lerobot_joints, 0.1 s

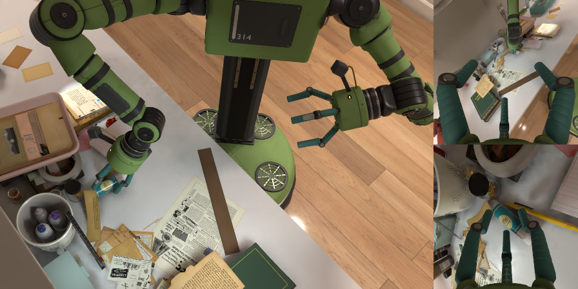R joints -66 133 33 122 -122 74 161, 437 -354 35, 25 -49 -83, -96 -22 -16, 53. L joints 36 46 -13 130 -75 69 -20, 392 62 303, 14 -93 -34, -99 -15 0, 102. Torso joints 638. Camera 907 -107 1024, -52 2 -85, -6 100 6
{"right_j1.pos": -66.2, "right_j2.pos": 132.8, "right_j3.pos": 33.0, "right_j4.pos": 121.8, "right_j5.pos": -122.1, "right_j6.pos": 74.3, "right_j7.pos": 161.2, "right_grip.pos": 52, "left_j1.pos": 36.5, "left_j2.pos": 45.6, "left_j3.pos": -13.5, "left_j4.pos": 129.9, "left_j5.pos": -75.2, "left_j6.pos": 68.6, "left_j7.pos": -19.6, "left_grip.pos": 100, "t1.pos": 637.8}

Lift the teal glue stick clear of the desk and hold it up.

{"right_j1.pos": -66.3, "right_j2.pos": 133.1, "right_j3.pos": 32.2, "right_j4.pos": 121.0, "right_j5.pos": -122.5, "right_j6.pos": 73.2, "right_j7.pos": 161.3, "right_grip.pos": 52, "left_j1.pos": 36.6, "left_j2.pos": 45.7, "left_j3.pos": -13.4, "left_j4.pos": 129.9, "left_j5.pos": -75.0, "left_j6.pos": 68.7, "left_j7.pos": -19.5, "left_grip.pos": 100, "t1.pos": 636.8}
